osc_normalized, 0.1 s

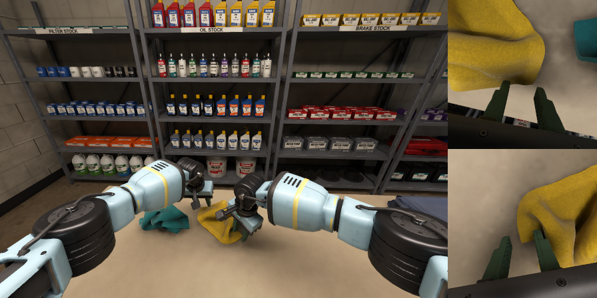R 606 -31 853, 9 9 -99, 74 66 13, 32. L 728 114 865, 30 -12 -95, 8 99 -10, 36. Base. Head 3 26. Camera 194 4 1369, 90 4 -44, 5 -100 0

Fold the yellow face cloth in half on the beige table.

[0.015, 0.012, -0.017, 0.000, 0.000, 0.000, 0.41, 0.000, 0.000, -0.030, 0.000, 0.001, -0.011, 0.34, 0.000, 0.000, 0.000, 0.000, 0.000]
